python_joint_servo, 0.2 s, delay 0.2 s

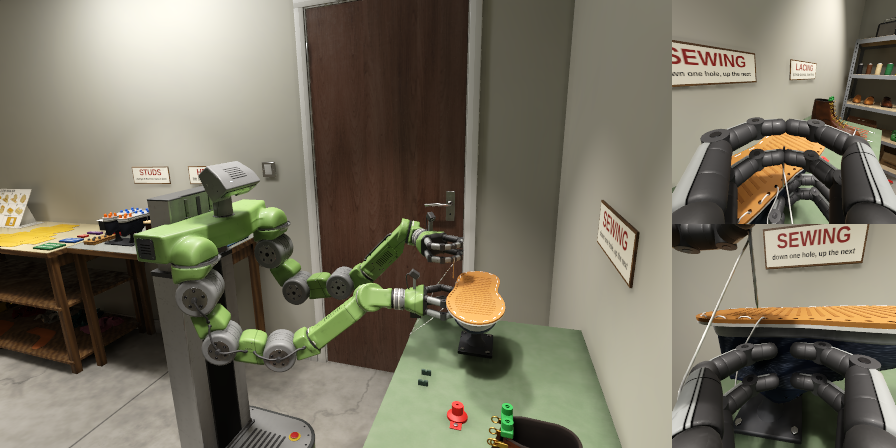R joints -24 15 50 62 -10 -45 119, 766 42 945, 98 18 0, 18 -98 0, 12, tips 18 -14 131, 18 14 131, -18 14 131, -18 -14 131. L joints 5 33 56 48 81 -76 75, 749 55 1079, 68 -73 0, -73 -68 0, 0, tips 18 7 130, 18 -5 130, -18 -6 130, -18 7 130. Torso joints 407. Base. Camera 890 -1037 1444, -40 89 -24, 92 40 -5
right.servo_j([-0.418, 0.266, 0.875, 1.075, -0.172, -0.793, 2.078])
right.gripper.move(0.012)
right.move_thumb(0.018, -0.014, 0.131)
right.move_index(0.018, 0.014, 0.131)
right.move_middle(-0.018, 0.014, 0.131)
right.move_ring(-0.018, -0.014, 0.131)
left.servo_j([0.081, 0.573, 0.977, 0.835, 1.422, -1.333, 1.306])
left.gripper.move(0.000)
left.move_thumb(0.018, 0.007, 0.130)
left.move_index(0.018, -0.005, 0.130)
left.move_middle(-0.018, -0.006, 0.130)
left.move_ring(-0.018, 0.007, 0.130)
torso.move(0.407)
base.move(0.000, 0.000, 0.000)

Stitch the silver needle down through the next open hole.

right.servo_j([-0.421, 0.274, 0.872, 1.070, -0.177, -0.792, 2.081])
right.move_middle(-0.018, 0.014, 0.130)
left.servo_j([0.049, 0.617, 0.936, 0.800, 1.385, -1.283, 1.272])
left.move_thumb(0.018, 0.005, 0.129)
left.move_index(0.018, 0.000, 0.128)
left.move_middle(-0.018, -0.001, 0.128)
left.move_ring(-0.018, 0.002, 0.128)
